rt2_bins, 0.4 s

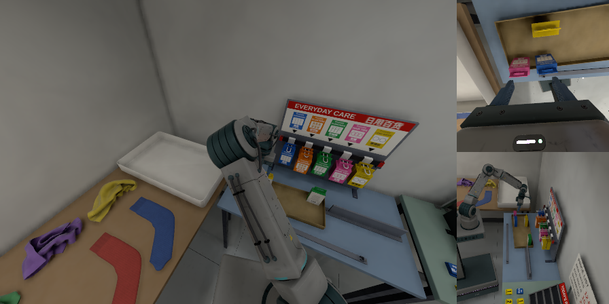R 543 122 202, -18 4 -98, -23 -97 0, 79. Base. Camera 5 167 816, 72 14 -68, 20 -98 0

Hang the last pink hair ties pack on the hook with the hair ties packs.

0 124 158 92 130 136 128 72 128 128 128
